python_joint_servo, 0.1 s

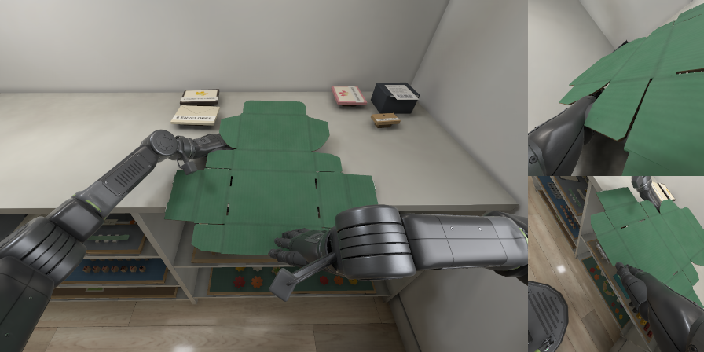R joints 78 38 -73 140 61 -98 69, 324 -82 829, -23 -11 -97, 88 41 -26, 30, tips 55 104 75, 27 144 97, 4 154 101, -18 145 97, -40 122 87. L joints 71 27 -57 56 97 -41 -46, 711 118 779, 24 -29 -93, -60 71 -38, 28, tips 56 -104 74, 27 -143 97, 4 -150 106, -17 -145 97, -40 -121 88. Torso joints 189. Base. Head 0 36. Camera 159 0 1274, 71 0 -71, 0 -100 0
right.servo_j([1.355, 0.662, -1.269, 2.450, 1.059, -1.712, 1.213])
right.gripper.move(0.030)
right.move_thumb(0.055, 0.104, 0.075)
right.move_index(0.027, 0.144, 0.097)
right.move_middle(0.004, 0.154, 0.101)
right.move_ring(-0.018, 0.145, 0.097)
right.move_little(-0.040, 0.122, 0.087)
left.servo_j([1.234, 0.466, -0.999, 0.979, 1.687, -0.721, -0.796])
left.gripper.move(0.028)
left.move_thumb(0.056, -0.104, 0.074)
left.move_index(0.027, -0.143, 0.097)
left.move_middle(0.004, -0.150, 0.106)
left.move_ring(-0.017, -0.145, 0.097)
left.move_little(-0.040, -0.121, 0.088)
torso.move(0.189)
base.move(0.000, 0.000, 0.000)
head.move(-0.001, 0.630)

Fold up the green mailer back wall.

right.servo_j([1.384, 0.652, -1.241, 2.452, 1.064, -1.720, 1.215])
right.move_thumb(0.056, 0.104, 0.074)
right.move_index(0.027, 0.143, 0.097)
right.move_middle(0.005, 0.154, 0.102)
right.move_little(-0.041, 0.124, 0.083)
left.servo_j([1.235, 0.466, -1.000, 0.979, 1.687, -0.721, -0.795])
left.move_thumb(0.055, -0.104, 0.074)
left.move_middle(0.004, -0.153, 0.102)
left.move_little(-0.040, -0.123, 0.085)
head.move(0.001, 0.629)
